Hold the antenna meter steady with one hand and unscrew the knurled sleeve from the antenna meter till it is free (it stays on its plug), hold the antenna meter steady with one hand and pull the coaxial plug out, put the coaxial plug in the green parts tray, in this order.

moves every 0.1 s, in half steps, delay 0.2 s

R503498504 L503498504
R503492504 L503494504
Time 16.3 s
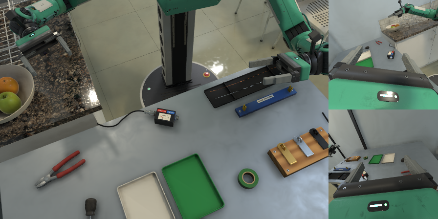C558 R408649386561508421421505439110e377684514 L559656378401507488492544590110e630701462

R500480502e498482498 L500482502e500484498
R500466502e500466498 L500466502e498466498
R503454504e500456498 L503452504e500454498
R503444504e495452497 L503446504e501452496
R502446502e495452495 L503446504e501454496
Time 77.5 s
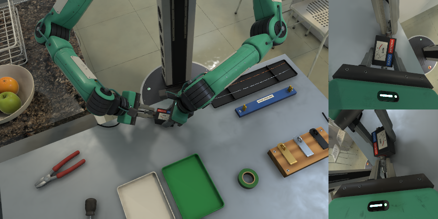C558 R479711378567572518480541411017e387669442 L490713373451586512524500597050e584667433

R501500504424500517500
R500500502424500517500e480502559
R501498504428500516500
R501498504443500514500
R503498504463500509510
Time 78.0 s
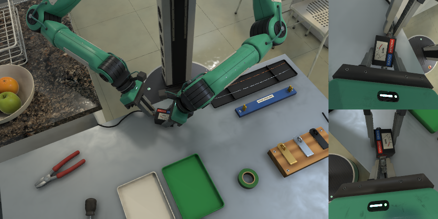C558 R479711378554575462478469407017e378664456 L490713373451586513525500597050e584667432

R502498502480498505507
hold
hold
R500498502504500499500
R500500502523500495500
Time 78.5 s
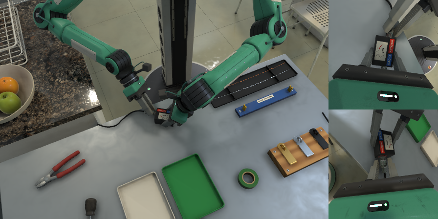C558 R479711378550566445481446418024e379670467 L490713373451586512524500597050e584667432

R500500502549500489500
R500500500569500486500e502472427
R500500500578500483500e521498434
R502496502586500480500
R503496504594498479500
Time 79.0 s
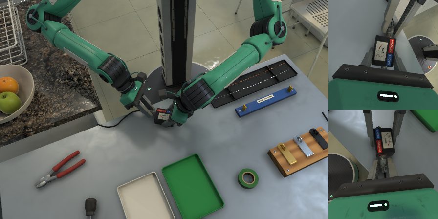C558 R478711378557578474478484404024e378664456 L490713373451586512524500597050e584667432

R503494504586498480500
R505494503565498485500e551530457
R503496504539498493500
R503496504518498498500
R502498502504500499500
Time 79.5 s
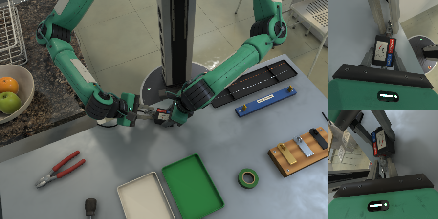C558 R479711378570566528482555418024e388670441 L490713373451586512524500597050e584667432

hold
hold
R501498504
R501498504500500500476
hold
hold
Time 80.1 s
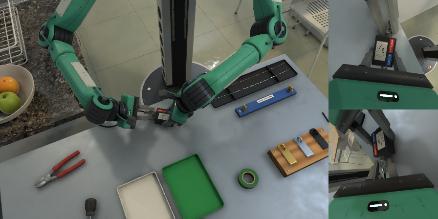C558 R479711378570564531482558421024e390671439 L490713373451586512524500597050e584667433

hold
R500498502496500501500
R500496502482500504500
R500496502465500509500
R498496502445500512500
R498498502431500514500
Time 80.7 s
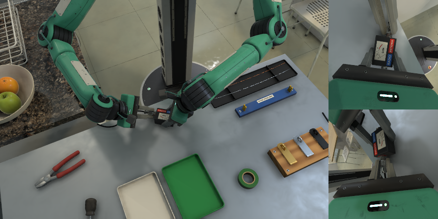C558 R479711378569567528482554418017e389670440 L490713373451586512524500597050e584667432

R499498504428500516500e462480548
R501498504428500516500
R500498502428500516500
R500498502430500516500
R501496504443500512500
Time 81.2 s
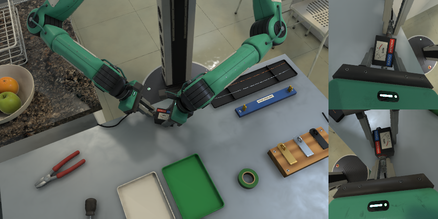C558 R479711378559579482478494403017e379664452 L490713373451586513525500597050e584667432

R501496504463500507510
R502496502482500504507
hold
hold
R501500504502500500500
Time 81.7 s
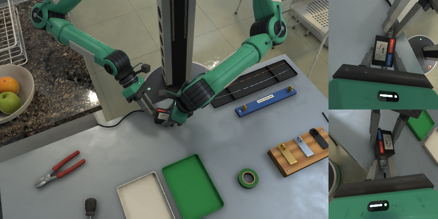C558 R479710378551569448480451415024e378668465 L490713373451586512524500597050e584667432

R501500504522500495500
R500500502545500490500
R500500498567500487500e502472427
R500500500580498483500
R501496504586498480500
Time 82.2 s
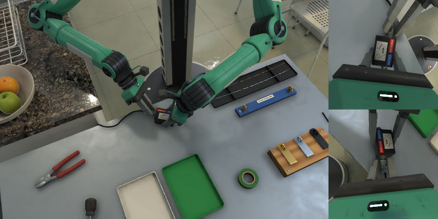C558 R479711378554574460478466409024e377665459 L490713373451586512524500597050e584667432

R501494504588498480500e550528439
R503494504574498484500
R504494501553498489476
R503496504529498494500
hold
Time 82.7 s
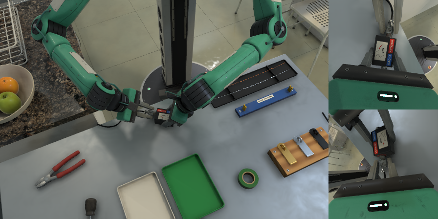C558 R478711378567572518480541411024e385667443 L490713373451586512524500597050e584667432

hold
hold
R500498502488500504500
R500498502471500506500
R501500504451500511500
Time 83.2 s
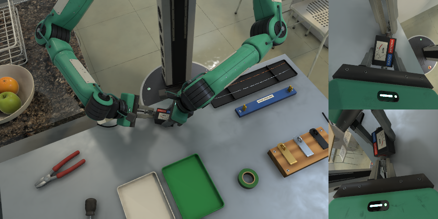C558 R478711378569567527482553417017e388669440 L490713373451586512524500597050e584667433

R501500504437500513500
R501500504431500516500
R501500504431500516500e470486545
R500500502431500516500
R500500502433500515500
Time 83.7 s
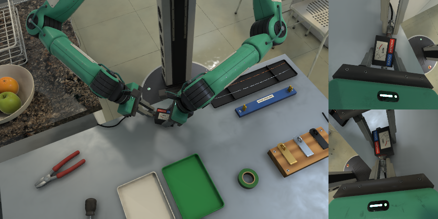C558 R478711378561579492477508403017e379663448 L490713373451586512524500597050e584667432

R502500502445500512500
R503498504463500509510
R502498502478500505507
hold
R500500502516498496500
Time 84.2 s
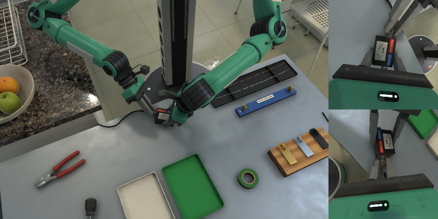C558 R479710378551570451480454413023e377666462 L490713373451587512525500597050e584667432

R500500502541498492500
R500500500561500488500e501472433
R500500502575500486500
R500498502582498483500
R500494502588498480500
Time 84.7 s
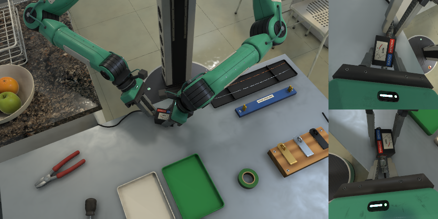C558 R479711378556577468478476405024e376662454 L490713373451586512524500597050e584667432

R503494504580498481500
R502494502559498486500
R503496504535500493476
R501498504516500498500
R501498504
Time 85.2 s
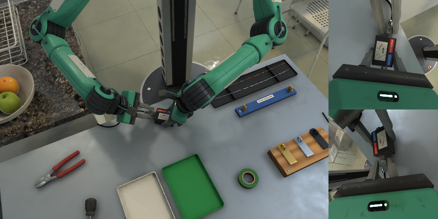C558 R478711378569569523481547414024e385666440 L490713373451586512524500597050e584667432

hold
R500498502490500503500e501504506
R500498502475500506500
R501500504457500510500
R501500504443500514500
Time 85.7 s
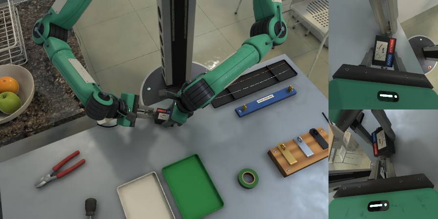C558 R478711378569568526481551416017e387667440 L490713373451586512524500597050e584667433

R501500504433500515500
R500500502430500516500
R500500502430500516500
R500500502433500515500e487510552
R503500504441500512500
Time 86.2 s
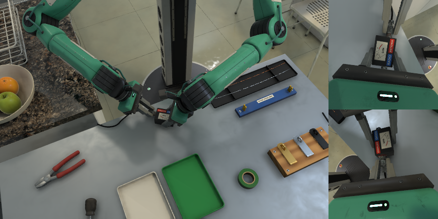C558 R478711378559579485477498403017e377660449 L490713373451586512524500597050e584667432

R503498504457500510500
R503498504475500506510
R502498502488498502507
hold
hold
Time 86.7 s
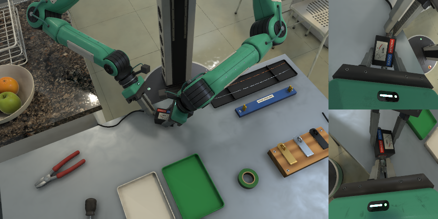C558 R479711378551569449480452415025e377665462 L490713373451586512525500597050e584667432

hold
hold
R500500502526500496500
R500500502551500491500
R500498500567500487500e507476434
R500498502576500483500e523504444
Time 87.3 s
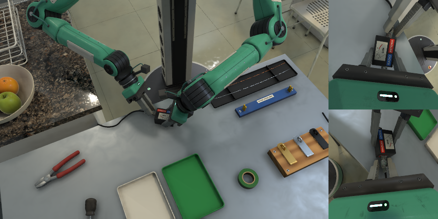C558 R479711378552571454480458412024e376663459 L490713373451586512524500597050e584667432

R502496502584498480500
R502496502590498479500
R503494504580498483500
R503494504559498486500
R503496504535500491476
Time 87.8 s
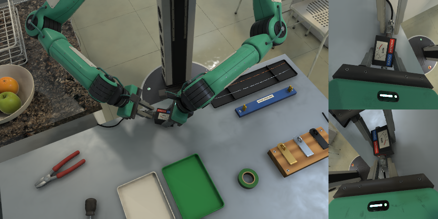C558 R478711378565575510479531407024e382664443 L490713373451586512524500597050e584667432

hold
hold
R502498502500500502500
R502498502490500503500
R502498502471500506500
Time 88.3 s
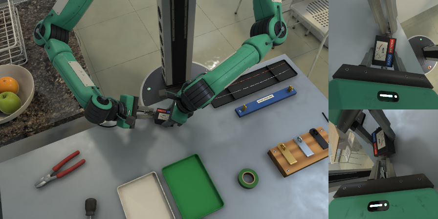C558 R478711378571564531483558421017e388667438 L490713373451586512524500597050e584667432

R501500504449500511500e470484530
R501500504433502515500
R501500504426502516500
R501500504424500517500
R500502502424500517500e475494552
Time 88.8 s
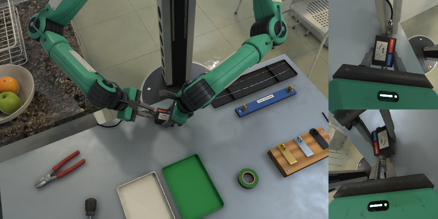C558 R478711378565576506478526406017e382663444 L490713373451586512524500597050e584667432

R500500502424500517500
R501500504435498515500
R503498504453500511500
R503498504473502506510
R502498502488500502507
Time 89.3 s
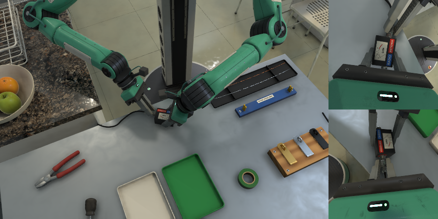C558 R478711378552571453480457412017e376663459 L490713373451586512524500597050e584667432

hold
hold
R500502502512500498500
R500504500533500493500
R500506500553500489500
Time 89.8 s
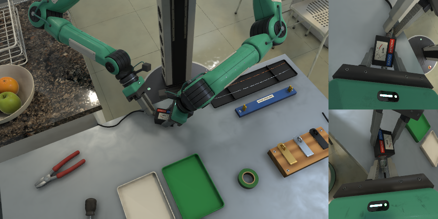C558 R479711378551566445481446418024e377666464 L490713373451586512524500597050e584667432

R500502502569500486500e505470431
R501498504576500483500
R503496504582498483500
R503496506578498483500
R503494504559498486500
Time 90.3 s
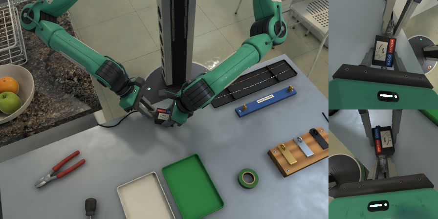C558 R478712378559579482477495403024e377659449 L490713373451586512524500597050e584667432

R503494506537498491476
R503496506518500496500
R501498504506500499500
hold
R502498502494500503500
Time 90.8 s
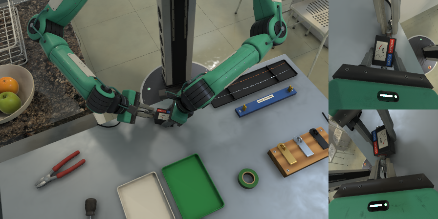C558 R478711378568571519480542411017e384663441 L490713373451586512524500597050e584667433

R502498502480500505500
R500500502465500507500
R500500502451502511500
R500500502443502514500
R500500502441500512500e477488536
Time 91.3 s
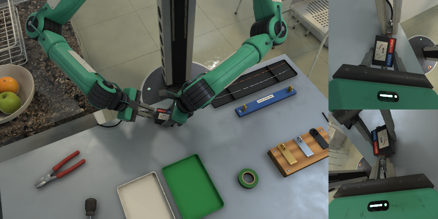C558 R478712378565575509479529407017e381662443 L490713373451586512524500597050e584667433

R502498502445500512500
R502498502459500510500
R500498502475500506500
R494498503488500502500
R493498505496500501500
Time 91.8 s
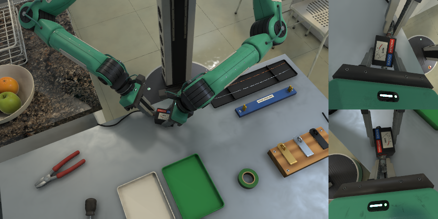C558 R478712378556577471478480405017e375658452 L490713373451586512524500597050e584667432

hold
R498498502
R500498502
hold
R500498502
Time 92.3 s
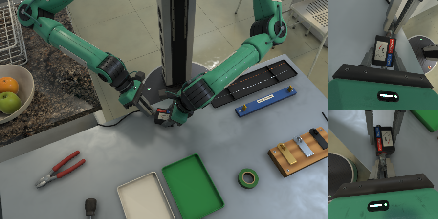C558 R477712378556576467478474406017e374657453 L490713373451586512524500597050e584667432

R497498505
R491498505
R485498506
R481498507
R477498507
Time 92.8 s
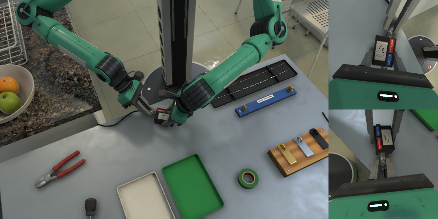C558 R476711378556576466478474406017e373656454 L490713373451586512524500597050e584667433

R477494507
R486484502500502500500
R495468495502506500500
R500442484504510497500
R502422471504512497500
